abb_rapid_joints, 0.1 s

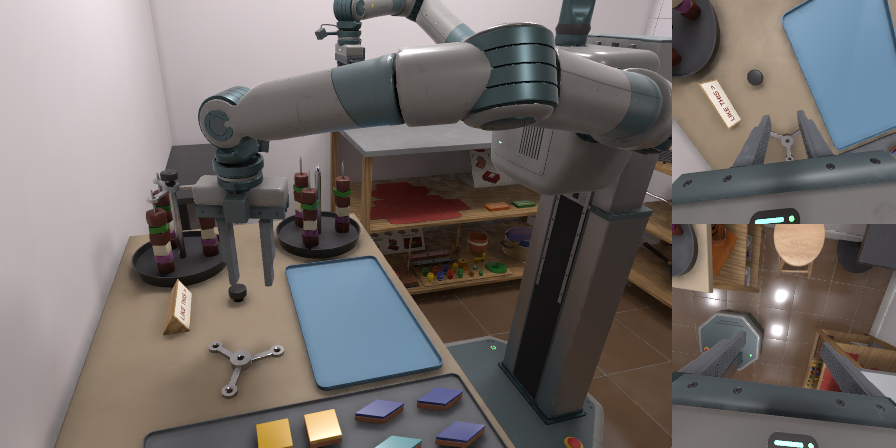R joints -6 114 17 124 -64 85 -142, 408 -443 237, 0 0 -100, 0 -100 0, 128. L joints 106 24 -119 63 -63 77 -76, 756 223 106, -2 -5 -100, -95 31 0, 45. Torso joints 677. Base. Camera 775 837 496, -23 -87 -44, -97 25 1
T_ROB_R: MoveAbsJ [-5.9,114.2,17.3,124.0,-64.2,84.9,-142.2], vmax, fine, tool0;
T_ROB_R: g_MoveTo 128.0;
T_ROB_L: MoveAbsJ [105.9,24.5,-119.1,63.2,-63.3,76.6,-76.0], vmax, fine, tool0;
T_ROB_L: g_MoveTo 45.5;
Set_torso [676.8];
Set_base [0.0,0.0,0.0];

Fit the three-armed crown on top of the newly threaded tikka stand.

T_ROB_L: MoveAbsJ [102.8,25.9,-119.9,57.2,-66.3,76.2,-83.9], vmax, fine, tool0;
Set_base [0.1,-0.2,0.0];
